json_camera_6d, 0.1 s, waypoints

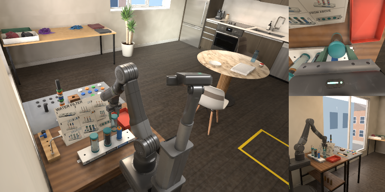R -239 164 1460, -8 83 56, 78 -29 55, 57. Base. Camera 1141, 8 -83 -56
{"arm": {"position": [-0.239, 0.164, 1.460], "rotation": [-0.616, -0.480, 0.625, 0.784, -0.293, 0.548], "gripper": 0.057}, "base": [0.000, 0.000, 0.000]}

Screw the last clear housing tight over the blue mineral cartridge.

{"arm": {"position": [-0.218, 0.090, 1.380], "rotation": [-0.732, -0.424, 0.534, 0.677, -0.366, 0.638], "gripper": 0.045}, "base": [0.000, 0.000, -0.001]}
